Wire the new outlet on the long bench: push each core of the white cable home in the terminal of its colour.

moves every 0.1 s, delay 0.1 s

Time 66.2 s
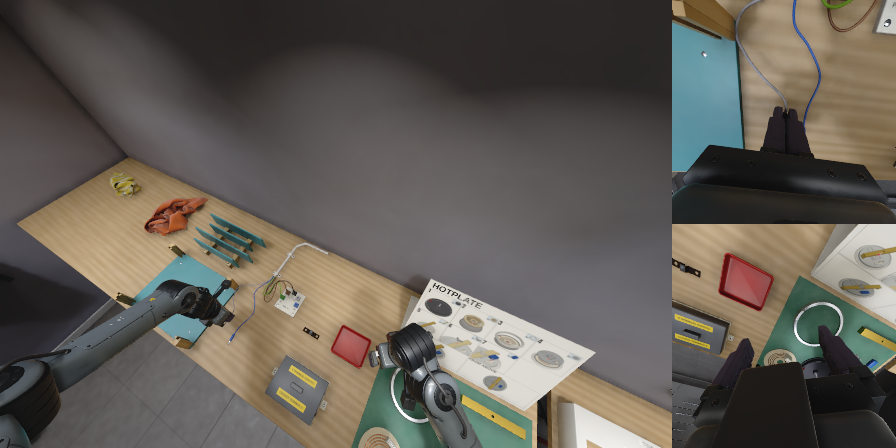C554 R539681265500600500599500514094e578653188 L407719303509599513583500444007e382602240

L541485512516500489500
L543487512516500490500
L543489511515500490500
L543491511515500489500
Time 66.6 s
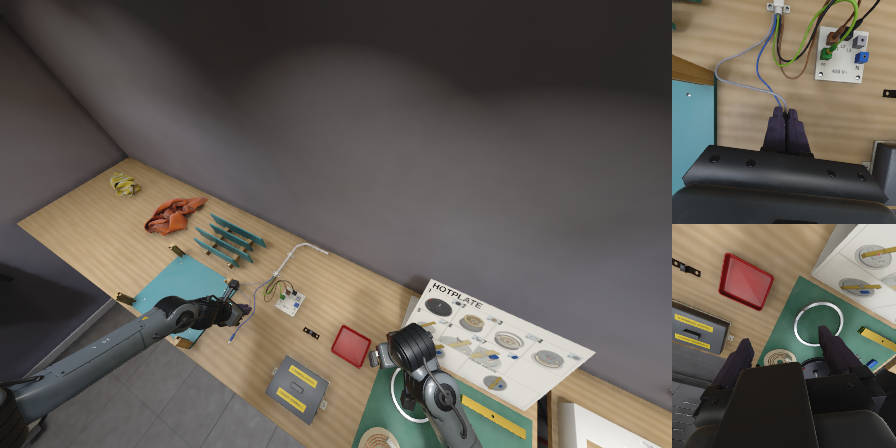C554 R539681265500600500599500514094e578653188 L426713308524591535583500444007e378604233

L542492512516500489500
L540494511516500490500e504513495
L538495511516500490500
L535497511515500490500
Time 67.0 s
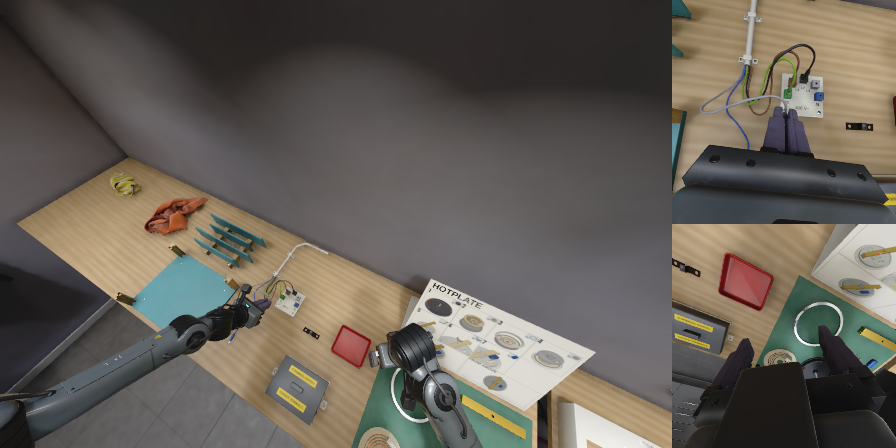C554 R539681266500600500599500514094e578653188 L444710313537575555583500444007e379610231

L532499510515500490500
L528500509516500490500
L525501508516500489500
L521503508515500489500
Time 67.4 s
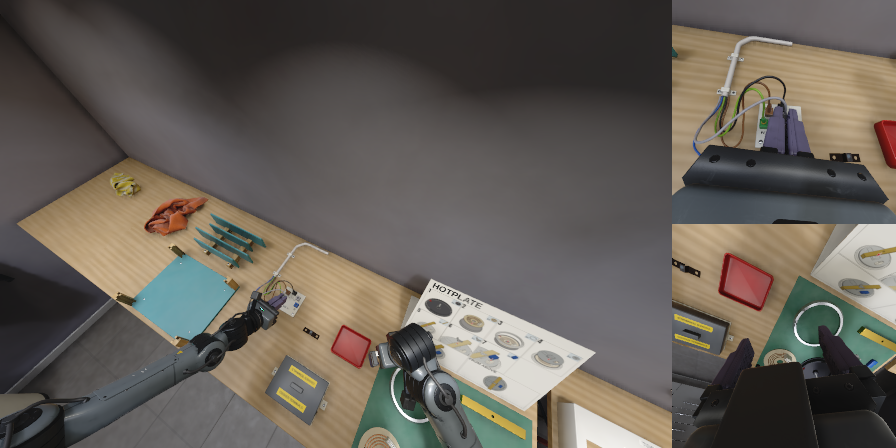C554 R539681265500600500599500514094e578653188 L457710318548554570583500444007e386620229

L518503507515500490500
L514504506516500490500
L510506505515500490500
L507507504512500492500
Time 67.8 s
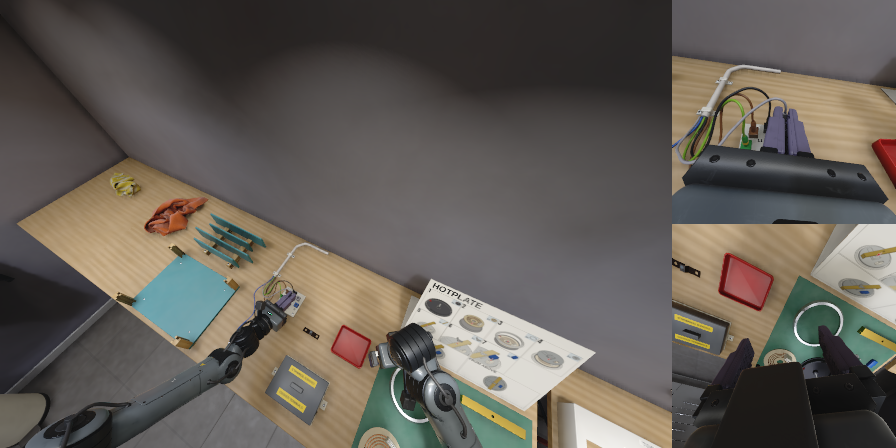C554 R539681265500600500599500514094e578653188 L463712320554529579582499443007e397633227

L505506503509500495500
L503507502
L502508503
L501507503
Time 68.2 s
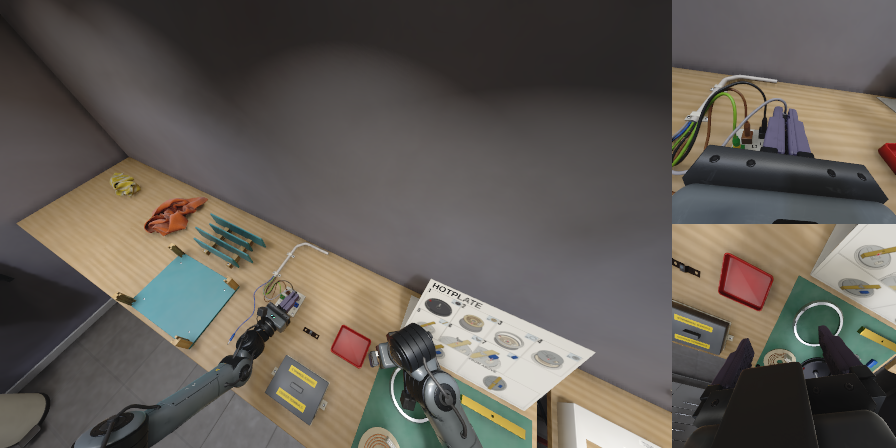C554 R539681265500600500599500514094e578653188 L465715322555520581582500443007e406639226

L501506501
L500506500
L500506500
L500505500
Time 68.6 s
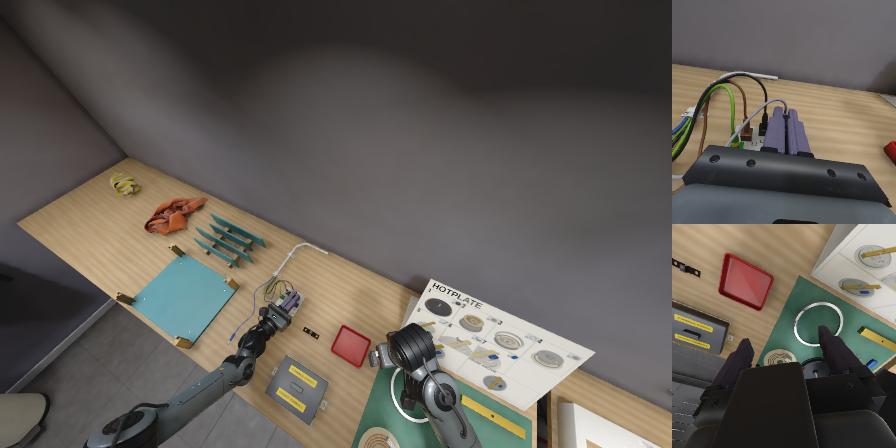C554 R539681265500600500599500514094e578653188 L465717322556519581582500443007e409640226

L500506500
hold
hold
hold
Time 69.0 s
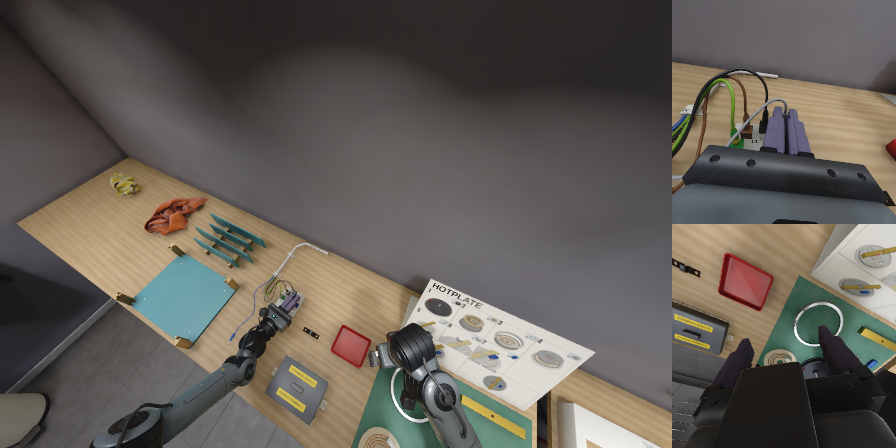C554 R539681265500600500599500514094e578653188 L465718322556520581582500443008e410641226

L500504500
L500506500
L499506499
L499508499
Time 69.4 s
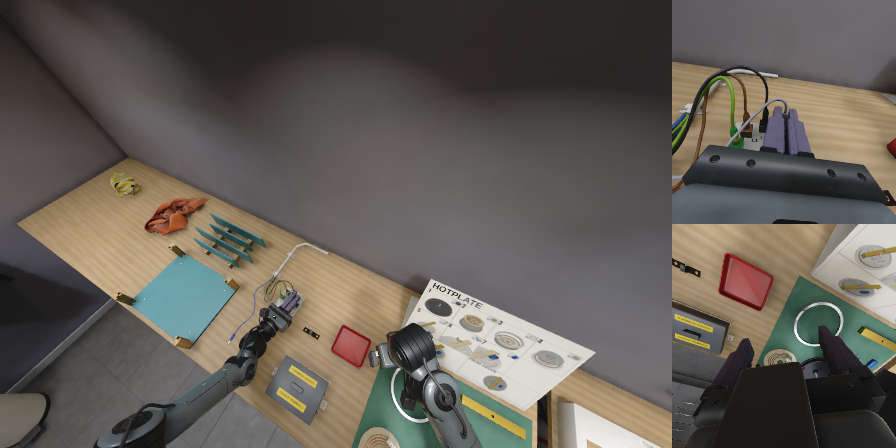C554 R539681266500600500599500514094e578653188 L465719322556519581582500443008e411642226

L499509499
L499510498
L499510498
L499509498
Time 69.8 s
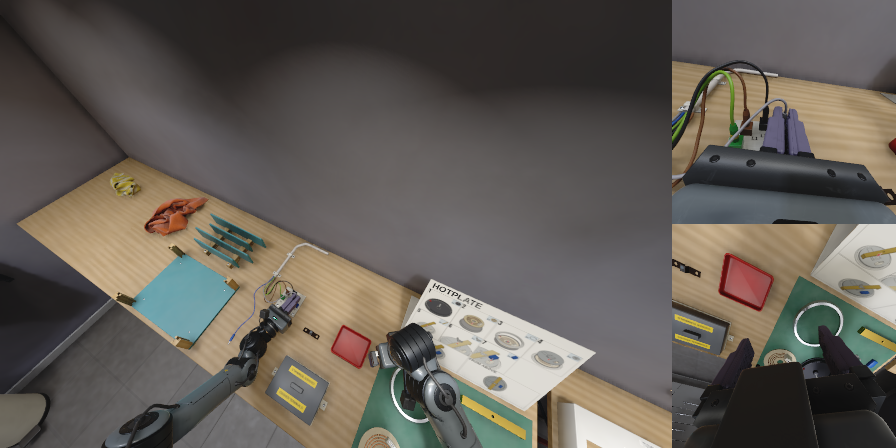C554 R539681266500600500599500514094e578653188 L465720322556517581582500443008e414643226

hold
hold
L499504500
L500500500
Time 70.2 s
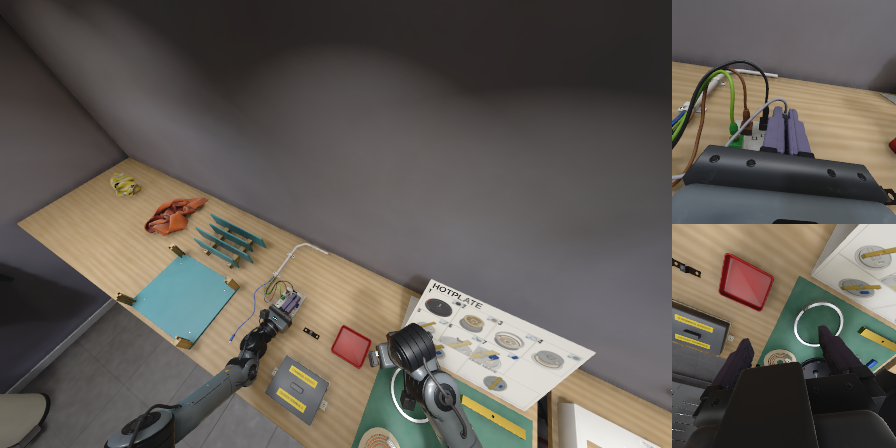C554 R539681266500600500599500514094e578653188 L465720322556518581582500443008e413643226

L500499500
hold
L500499500500500500500
hold
L500499500500500500510
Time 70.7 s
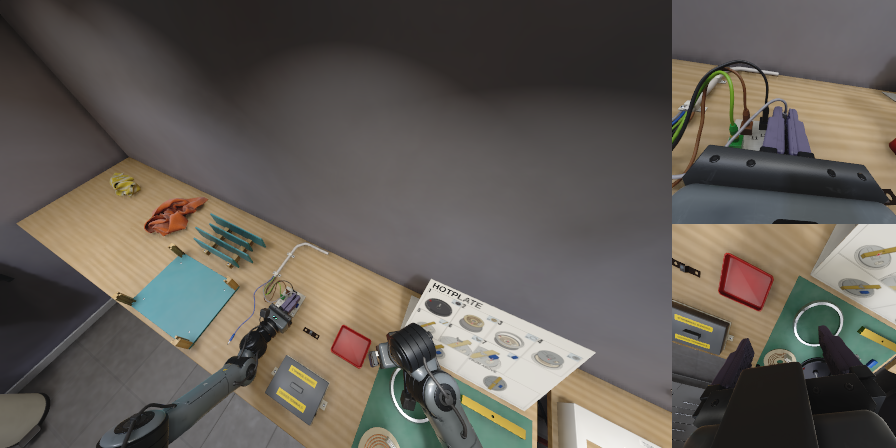C554 R539681265500600500599500514094e578653188 L465720322555520581583500444008e412642226

L500499500500500500507
hold
hold
hold
hold
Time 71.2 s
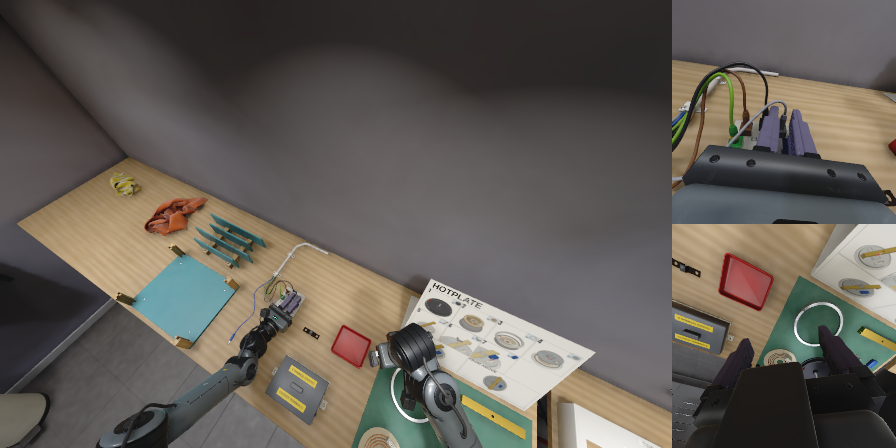C554 R539681265500600500599500514094e578653188 L465720322555520581583500444015e411642226

hold
hold
L496498496496499502500
L491496491491499505500
L484494487487499507500
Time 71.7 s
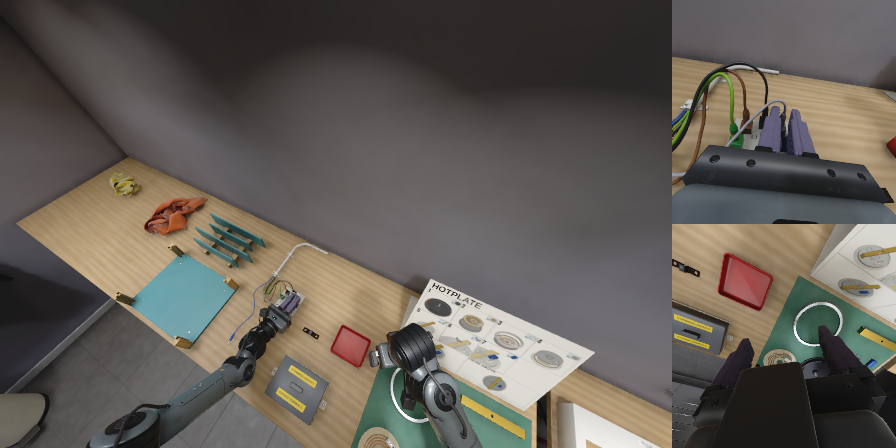C554 R539681265500600500599500514094e578653188 L463719320554527580583500444015e404638226

L482493484484498508500
L480493482484498508500
L477492482484499508505
L475492482484499508500
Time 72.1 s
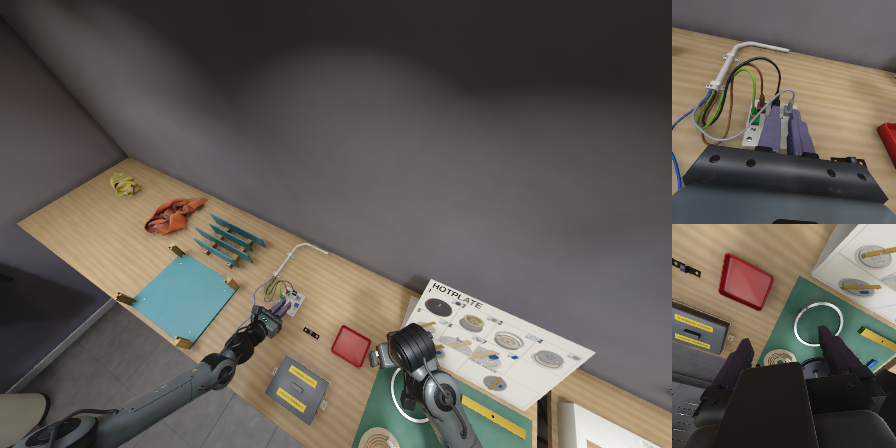C554 R539681265500600500599500514094e578653188 L454716312546552572585497447015e387624225

L472491483484498508500
L471493482484498508500e477469499
L470494483484499508500
L469495483484499509500
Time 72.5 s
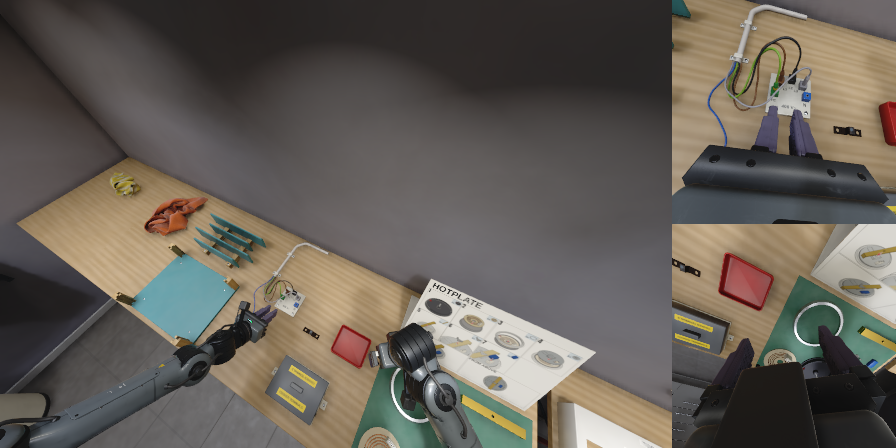C554 R539681265500600500599500514094e578653188 L441712304537573558587496451020e376611223

L468495483484498509500
L468497483483498508500
L469499484483498508500
L470500485484498508500
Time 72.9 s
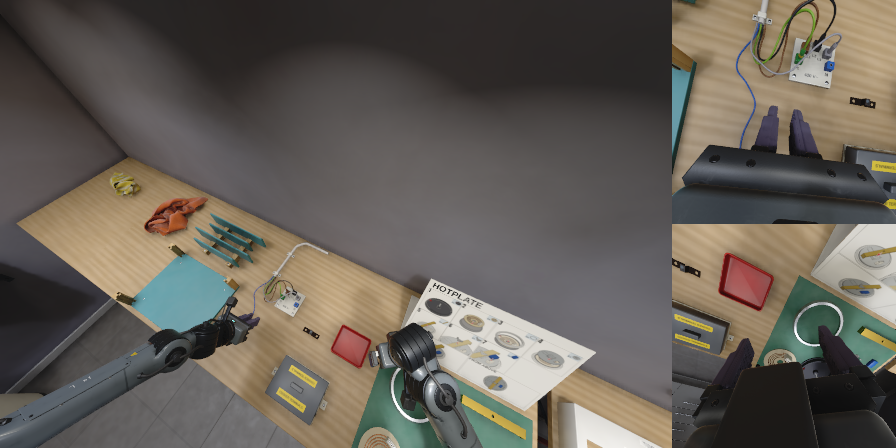C554 R539680265500600500599500514094e578653188 L427711296524589539589496454020e372602223

L471501485484498508500
L472503486483498508500
L475505488483498508500
L478506489484498509500
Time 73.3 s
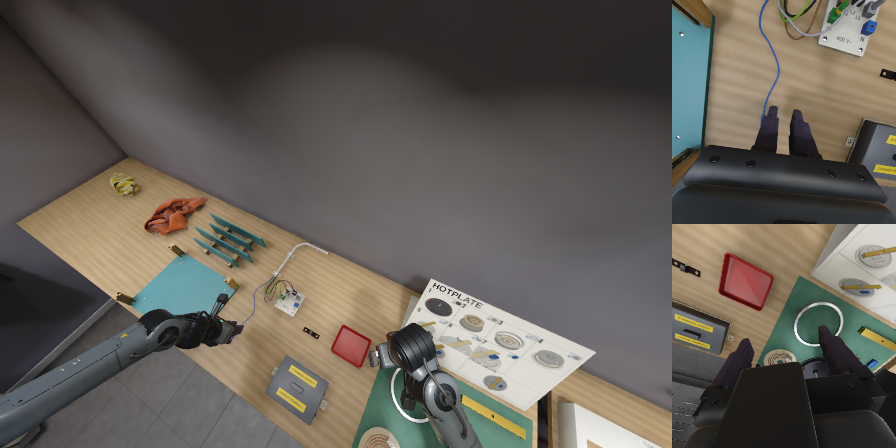C554 R539680265500600500599500514094e578653188 L415712290512598517591496458020e373599228

L481507490484498509500
L485508492483498508500
L488508495484498508500
L493508497486498508500
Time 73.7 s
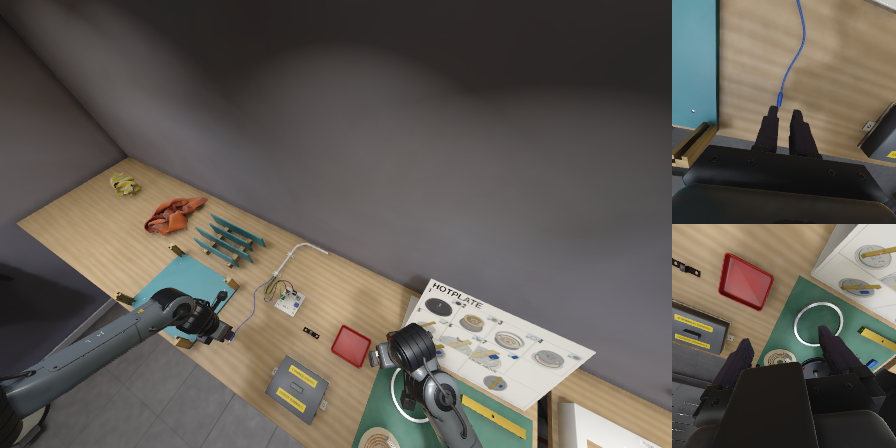C554 R539680266500600500599500514094e578653188 L407715286499600493592498461020e380601239

L497507498488498506500
L500504499493499503500
hold
hold
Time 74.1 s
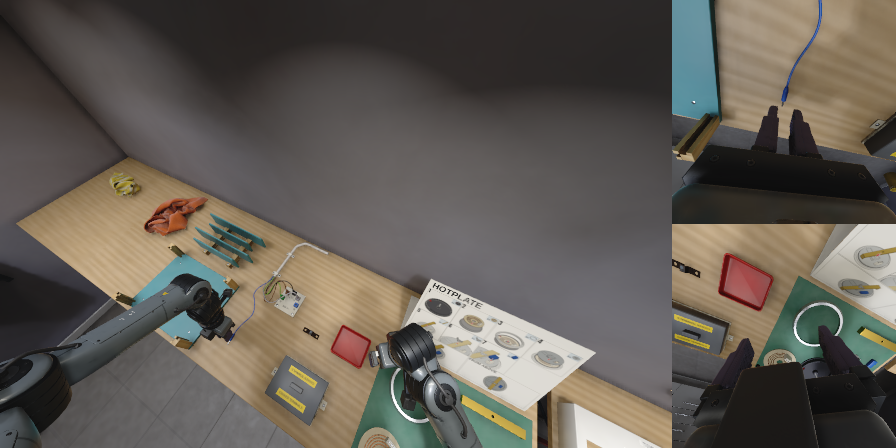C554 R539680265500600500599500514094e578653188 L406717285493598482593499462020e387603246

hold
hold
hold
L501507503
L503515506500501500500
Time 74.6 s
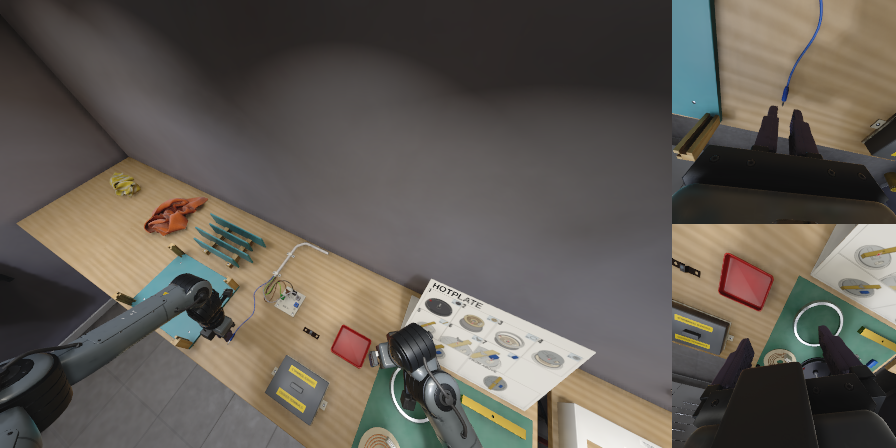C554 R539680265500600500599500514094e578653188 L406718286493598482593499462020e388604246

L503520506
L501521504
L500519502
L501516501
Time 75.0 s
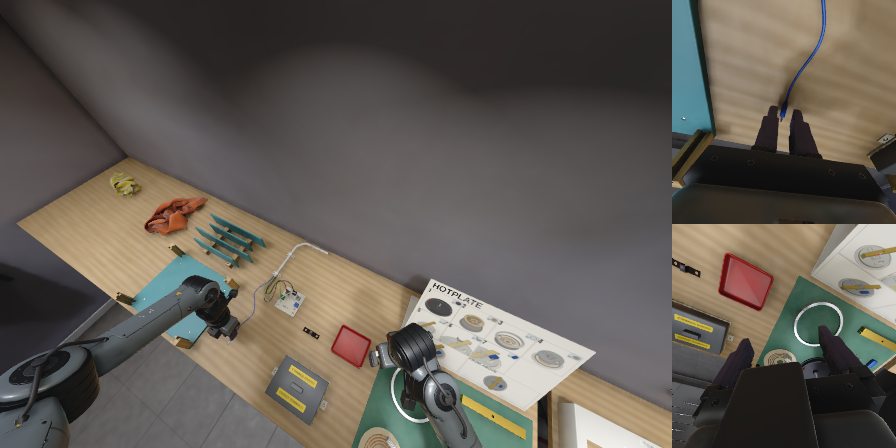C554 R539680265500600500599500514094e578653188 L407727288493598482592499462020e394609249

L500512501
L499508500
L500504500
hold
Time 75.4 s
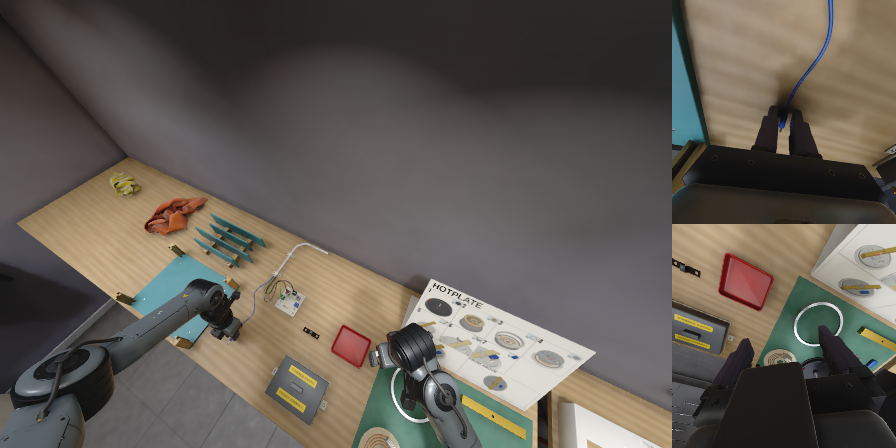C554 R539680265500600500599500514094e578653188 L407730288493598482592499462019e396611250

L500501500500501500480
hold
hold
hold
hold
